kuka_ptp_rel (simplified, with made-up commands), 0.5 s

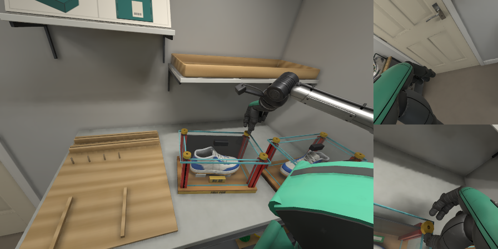R joints 92 120 -78 118 67 -73 54, 330 -597 193, 0 0 -100, 62 -79 0, 30, tips 15 24 125, 23 69 125, 6 70 125, -10 40 66, -21 39 59. L joints 93 74 -33 96 80 -108 15, 444 427 421, 0 1 -100, -100 0 0, 96, tips 15 12 123, 21 -106 124, 4 -106 125, -13 -107 122, -28 -104 102. Torso joints 240. Base. Head -42 26. Camera 128 -61 494, 61 -60 -52, -66 -75 9

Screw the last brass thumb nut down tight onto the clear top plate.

R: PTP_REL {A1 6.44, A2 0.34, A3 -4.37, A4 -12.46, A5 29.81, A6 7.35, A7 -60.25}
R: GRIP(32.7)
L: PTP_REL {A1 -0.19, A2 0.01, A3 -0.09, A4 -0.01, A5 -0.03, A6 0.19, A7 -0.01}
